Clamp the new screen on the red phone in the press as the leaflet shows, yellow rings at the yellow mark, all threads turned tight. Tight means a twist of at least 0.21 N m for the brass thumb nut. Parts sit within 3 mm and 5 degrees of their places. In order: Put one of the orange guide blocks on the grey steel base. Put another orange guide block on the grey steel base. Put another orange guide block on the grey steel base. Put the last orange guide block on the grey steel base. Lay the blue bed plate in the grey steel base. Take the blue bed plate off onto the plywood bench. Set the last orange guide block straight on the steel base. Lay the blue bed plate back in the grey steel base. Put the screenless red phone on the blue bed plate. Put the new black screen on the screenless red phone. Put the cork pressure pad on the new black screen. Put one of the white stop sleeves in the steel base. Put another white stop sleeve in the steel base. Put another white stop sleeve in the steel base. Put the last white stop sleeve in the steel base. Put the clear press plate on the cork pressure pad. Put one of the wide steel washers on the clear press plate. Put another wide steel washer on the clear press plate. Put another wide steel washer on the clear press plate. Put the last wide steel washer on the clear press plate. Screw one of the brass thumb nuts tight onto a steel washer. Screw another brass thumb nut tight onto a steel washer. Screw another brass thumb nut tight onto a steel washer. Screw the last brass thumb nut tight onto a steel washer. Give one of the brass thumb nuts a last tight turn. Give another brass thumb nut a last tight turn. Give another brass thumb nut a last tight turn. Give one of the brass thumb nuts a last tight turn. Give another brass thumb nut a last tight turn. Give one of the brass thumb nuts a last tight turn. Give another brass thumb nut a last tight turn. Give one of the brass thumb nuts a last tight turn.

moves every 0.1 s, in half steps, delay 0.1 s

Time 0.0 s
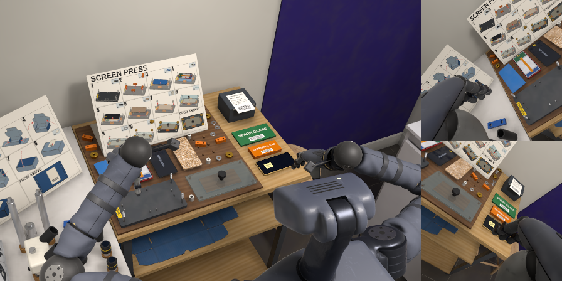C543 R594768501500600500457500590096t515488623i521606624m504606625r487607622l472604602e682746473 L467749477500600500543500410096t515512623i521394624m504394625r487393622l472396602e441739394

hold
L501488498
L500470494
L498464474
L500468445
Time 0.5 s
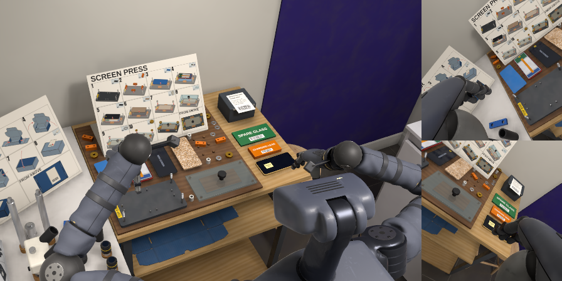C543 R594768501500600500457500590096t515488623i521606624m504606625r487607622l472604602e682746473 L467745475500600500543500410096t515512623i521394624m504394625r487393622l472396602e441737393

L496478423
L496488412
L495496408
L497500408
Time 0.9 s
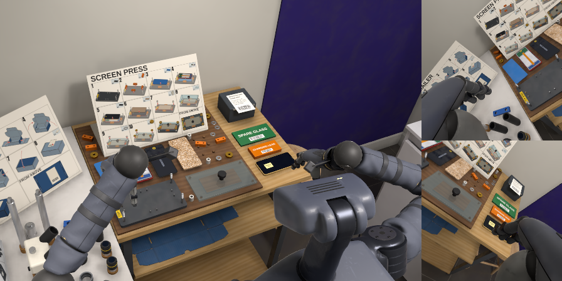C543 R594768501500600500457500590096t515488623i521606624m504606625r487607622l472604602e682746473 L466742457500600500543500410096t515512623i521394624m504394625r487393622l472396602e438737379

L498500411
L497500415
L498500425
L498500442
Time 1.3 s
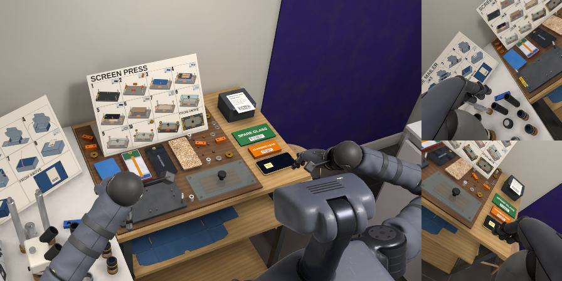C543 R594768501500600500457500590096t515488623i521606624m504606625r487607622l472604602e682746473 L466742439500600500543500410096t515512623i521394624m504394625r487393622l472396602e438736360

L499500466
L498500487
hold
hold
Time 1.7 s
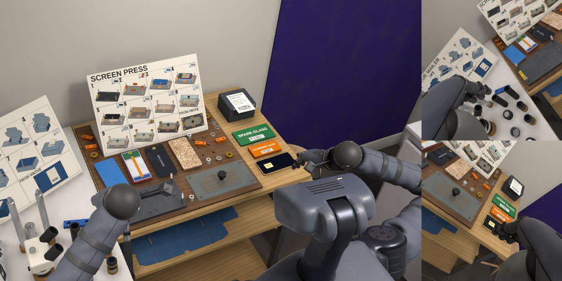C543 R594768501500600500457500590096t515488623i521606624m504606625r487607622l472604602e682746473 L465742434500600500543500410096t515512623i521394624m504394625r487393622l472396602e439736355

hold
R501504498 L500506500
R500518500e500518500 L500518500e501514496
R500530500e499532502 L500530500e501528498
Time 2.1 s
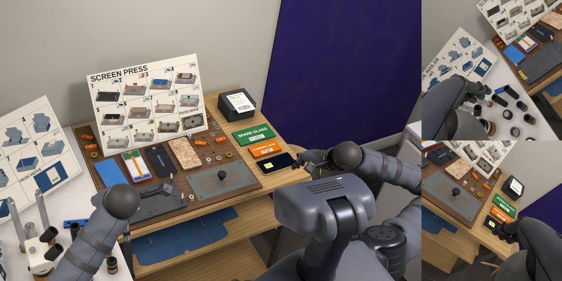C543 R594770501500600500457500590096t515488623i521606624m504606625r487607622l472604602e682747473 L465744434500600500543500410096t515512623i521394624m504394625r487393622l472396602e439737354

R500530500e499534502 L500528500e497530501
R499514502e500516500 L500516500e502518501
R500504500e500504500
hold
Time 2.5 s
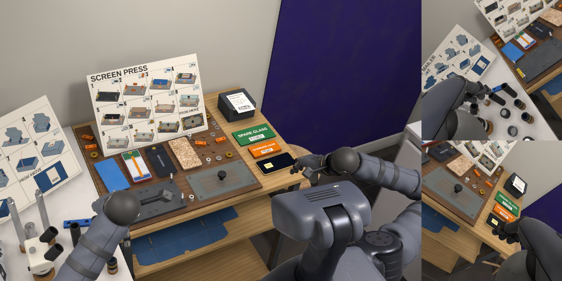C543 R594774501500600500457500590096t515488623i521606624m504606625r487607622l472604602e681751474 L465748434500600500543500410096t515512623i521394624m504394625r487393622l472396602e439741354

hold
hold
hold
B501500498
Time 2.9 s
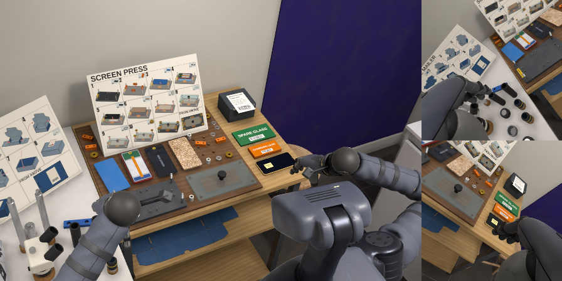C543 R594774501500600500457500590096t515488623i521606624m504606625r487607622l472604602e682751473 L465748434500600500543500410096t515512623i521394624m504394625r487393622l472396602e439741354

B503500495
B506500491
B508500488
B509500486
